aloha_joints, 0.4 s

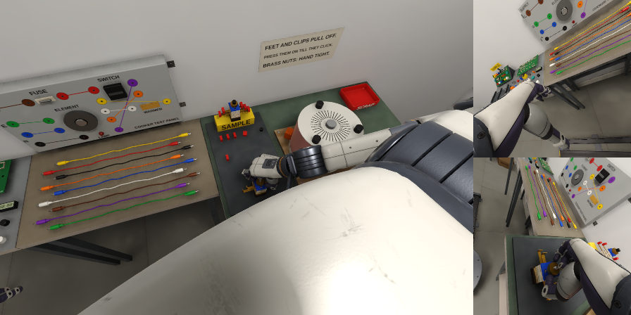R joints -10 73 -47 124 6 -28 47, 305 -260 849, 0 1 -100, 85 53 1, 19, tips 17 23 107, 17 70 108, 6 44 74, -10 40 64, -21 39 58. L joints 45 97 -99 133 -2 -36 90, 319 380 932, 0 0 -100, -100 0 0, 96, tips 15 12 123, 21 -106 124, 4 -106 125, -13 -107 122, -28 -104 102. Torso joints 830. Base. Head -34 60. Camera 105 -37 1525, 41 -28 -87, -56 -83 0
[0.779, 1.696, -1.721, 2.317, -0.026, -0.623, 1.574, 1.00, 0.015, 0.012, 0.123, 0.021, -0.106, 0.124, 0.004, -0.106, 0.125, -0.013, -0.107, 0.122, -0.028, -0.104, 0.102, -0.179, 1.276, -0.812, 2.172, 0.109, -0.490, 0.822, 0.19, 0.017, 0.023, 0.107, 0.017, 0.070, 0.108, 0.006, 0.044, 0.074, -0.010, 0.040, 0.064, -0.021, 0.039, 0.058, 0.830, 0.000, 0.000, 0.000, -0.594, 1.052]

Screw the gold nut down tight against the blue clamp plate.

[0.779, 1.695, -1.720, 2.317, -0.025, -0.623, 1.573, 1.00, 0.015, 0.012, 0.123, 0.021, -0.106, 0.124, 0.004, -0.106, 0.125, -0.013, -0.107, 0.122, -0.028, -0.104, 0.102, 0.043, 1.324, -1.016, 2.126, 0.386, -0.369, 0.473, 0.19, 0.017, 0.024, 0.107, 0.017, 0.070, 0.108, 0.006, 0.044, 0.074, -0.010, 0.040, 0.066, -0.021, 0.039, 0.059, 0.830, 0.000, 0.000, 0.000, -0.596, 1.050]
